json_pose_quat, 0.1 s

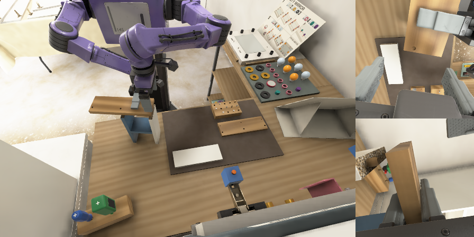R 552 84 260, 100 0 0, 0 -1 100, 20. L 556 157 338, 0 0 -100, -100 1 0, 94. Base. Camera 953 288 799, -56 -5 -83, -6 100 -2
{"right": {"position": [0.552, 0.084, 0.260], "rotation": [0.499, 0.504, 0.498, 0.500], "gripper": 0.020}, "left": {"position": [0.556, 0.157, 0.338], "rotation": [0.001, -0.703, 0.711, -0.001], "gripper": 0.094}, "base": [0.000, 0.000, 0.000]}

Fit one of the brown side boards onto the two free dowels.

{"right": {"position": [0.552, 0.084, 0.255], "rotation": [0.502, 0.501, 0.498, 0.499], "gripper": 0.000}}
